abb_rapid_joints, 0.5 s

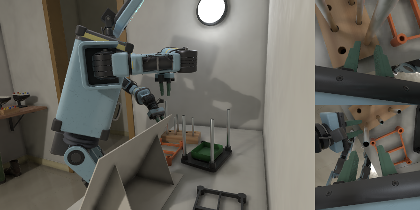R joints 110 7 -84 104 -89 96 60, 377 41 1016, -1 0 -100, 59 -81 0, 36. L joints 69 50 -89 125 -143 40 -162, 365 72 808, 27 -61 -74, -92 -40 0, 26. Torso joints 454. Base. Camera 28 -1061 1176, 25 95 -19, 96 -27 -6
T_ROB_R: MoveAbsJ [110.3,7.4,-84.0,103.6,-88.7,96.1,60.2], vmax, fine, tool0;
T_ROB_R: g_MoveTo 36.4;
T_ROB_L: MoveAbsJ [68.6,50.0,-88.8,124.7,-142.6,39.7,-162.0], vmax, fine, tool0;
T_ROB_L: g_MoveTo 26.1;
Set_torso [453.9];
Set_base [0.0,0.0,0.0];

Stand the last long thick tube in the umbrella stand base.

T_ROB_R: MoveAbsJ [108.5,7.3,-85.7,103.7,-90.9,94.5,60.1], vmax, fine, tool0;
T_ROB_L: MoveAbsJ [67.7,47.4,-88.9,121.7,-143.5,39.2,-162.0], vmax, fine, tool0;
Set_base [-0.1,0.0,0.0];
